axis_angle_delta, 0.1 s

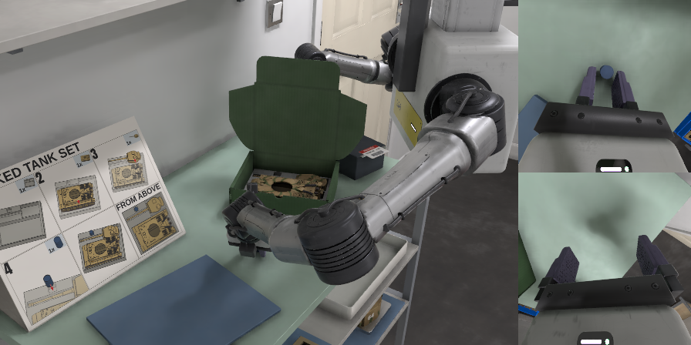R 304 -450 107, 33 0 -94, 0 -100 0, 94. L 428 108 24, -14 -52 -84, -96 28 -1, 28. Base. Camera 481 1198 832, -5 -87 -49, -100 5 1

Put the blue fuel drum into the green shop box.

right position: 0.0 0.0 0.0; rotation: -0.66 0.74 0.11 0.1
left position: 0.0 -0.1 0.1; rotation: 0.99 -0.17 0.00 2.0
base: 0.0 0.0 0.0
